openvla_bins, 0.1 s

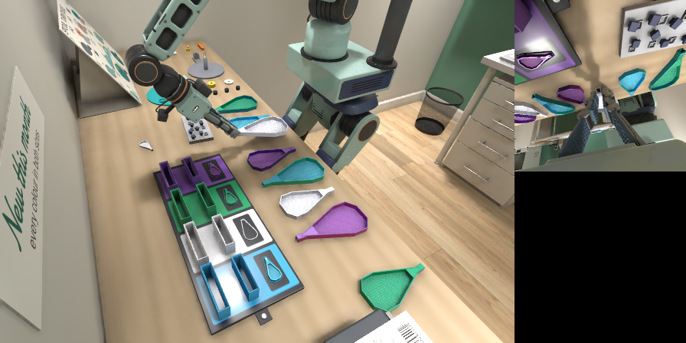R -71 -115 818, 58 37 73, -42 -63 66, 10. Base. Camera 543, 3 -73 -68

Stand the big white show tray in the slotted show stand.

128 117 111 122 119 137 0 128 128 128
